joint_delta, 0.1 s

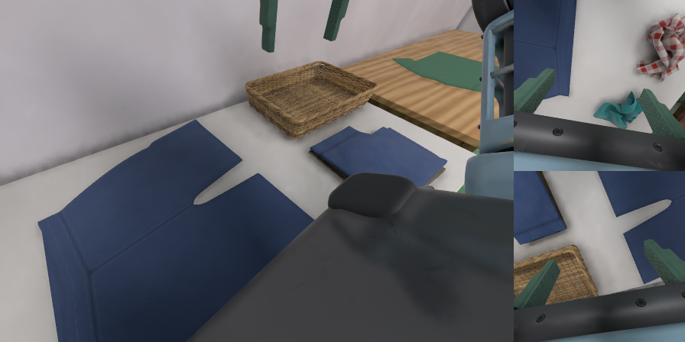R joints 170 57 -95 102 -58 115 -118, 427 -318 328, 1 1 -100, 18 98 1, 110. L joints 168 55 -93 102 122 -115 53, 428 304 328, 0 0 -100, 0 100 0, 110. Torso joints 270. Base. Head -40 50. Camera 214 -50 406, 49 -41 -77, -64 -77 0

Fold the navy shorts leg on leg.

R501499500501501500502500 L500502500501500500499500 B507485508
